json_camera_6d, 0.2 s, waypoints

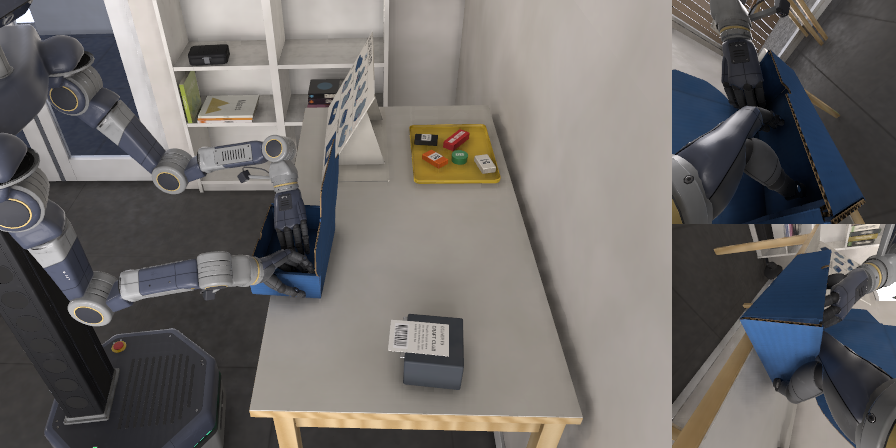R -77 144 1296, 75 57 34, 15 -65 75, 21, tips 14 31 124, 21 69 126, 4 66 125, -13 63 122, -28 64 109. L -102 50 1417, 27 75 60, 5 -63 77, 96, tips 15 12 122, 21 -103 125, 4 -107 125, -13 -107 122, -28 -104 102. Base. Camera 1768, -5 -76 -65
{"right": {"position": [-0.077, 0.144, 1.296], "rotation": [-0.648, 0.508, 0.568, 0.151, -0.645, 0.749], "gripper": 0.021, "thumb": [0.014, 0.031, 0.124], "index": [0.021, 0.069, 0.126], "middle": [0.004, 0.066, 0.125], "ring": [-0.013, 0.063, 0.122], "little": [-0.028, 0.064, 0.109]}, "left": {"position": [-0.102, 0.050, 1.417], "rotation": [-0.962, 0.176, 0.207, 0.050, -0.634, 0.772], "gripper": 0.096, "thumb": [0.015, 0.012, 0.122], "index": [0.021, -0.103, 0.125], "middle": [0.004, -0.107, 0.125], "ring": [-0.013, -0.107, 0.122], "little": [-0.028, -0.104, 0.102]}, "base": [0.000, 0.000, 0.000]}

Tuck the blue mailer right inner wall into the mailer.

{"right": {"position": [-0.076, 0.149, 1.294], "rotation": [-0.629, 0.524, 0.574, 0.141, -0.650, 0.747], "gripper": 0.006, "thumb": [0.019, 0.065, 0.109], "index": [0.020, 0.049, 0.119], "middle": [0.004, 0.057, 0.122], "ring": [-0.013, 0.062, 0.122], "little": [-0.028, 0.064, 0.109]}, "left": {"position": [-0.103, 0.060, 1.427], "rotation": [-0.966, 0.157, 0.205, 0.058, -0.642, 0.765], "gripper": 0.087, "thumb": [0.018, 0.008, 0.123], "index": [0.024, -0.091, 0.127], "middle": [0.004, -0.107, 0.125], "ring": [-0.013, -0.107, 0.122], "little": [-0.029, -0.104, 0.102]}, "base": [0.000, 0.000, 0.000]}
